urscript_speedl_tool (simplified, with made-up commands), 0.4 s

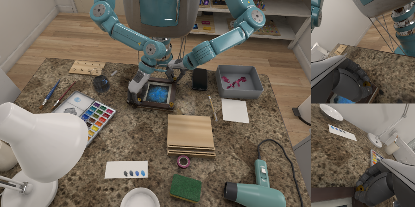R -70 626 495, 1 100 0, -75 0 -66, 9, tips 14 35 124, 24 58 125, 6 59 125. L 92 625 620, 1 100 0, 88 0 -47, 8, tips 17 -36 124, 24 -60 125, 6 -58 125. Base. Camera 672, 0 80 60, 100 0 0

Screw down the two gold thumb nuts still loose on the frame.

right: speedl(in_tool([0.002, 0.001, -0.001, -0.01, 0.01, 1.04]), a=5)
right: rq_move(255)
right: set_thumb([0.005, -0.003, 0.000])
right: set_index([0.000, 0.000, 0.000])
right: set_middle([0.000, 0.000, 0.000])
left: speedl(in_tool([0.000, 0.000, -0.001, 0.01, -0.02, 1.04]), a=5)
left: rq_move(255)
left: set_thumb([0.000, 0.000, 0.000])
left: set_index([0.000, 0.000, 0.000])
left: set_middle([0.000, 0.000, 0.000])
set_base([0.000, 0.000, 0.000])
